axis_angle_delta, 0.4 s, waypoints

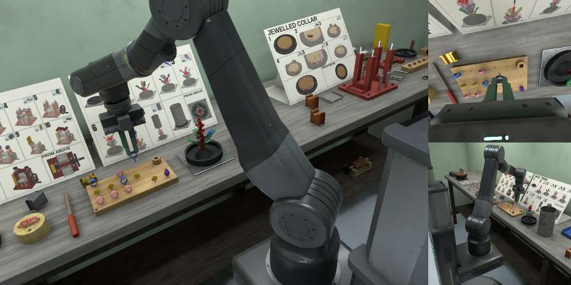R 517 232 96, -11 1 -99, -5 -100 0, 11. Base. Camera -280 338 584, 76 -35 -54, -47 -88 -10

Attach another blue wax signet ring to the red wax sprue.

position: -4.2 -8.9 2.7; rotation: -0.17 -0.64 -0.75 28.6; gripper: 0.0
base: 0.0 0.0 0.0
